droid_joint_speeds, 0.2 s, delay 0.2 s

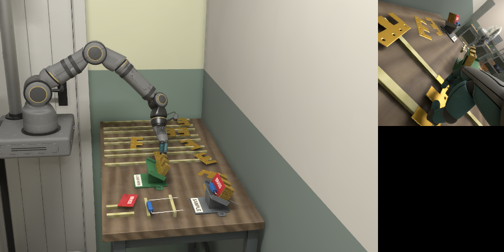R joints -7 50 -10 86 142 -52 -65, 532 -105 869, -2 1 -100, 2 -100 -1, 18, tips 14 18 90, 14 61 92, 5 37 63. Torso joints 591. Base. Camera 321 -1751 1626, 17 92 -36, 98 -17 3

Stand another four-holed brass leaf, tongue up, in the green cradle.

[0.00, 0.02, 0.00, 0.00, -0.01, 0.02, 0.02, 0.77, 0.000, 0.000, 0.000, 0.000, 0.000, 0.000, 0.000, 0.000, 0.000, 0.000, 0.000, 0.000, 0.00]
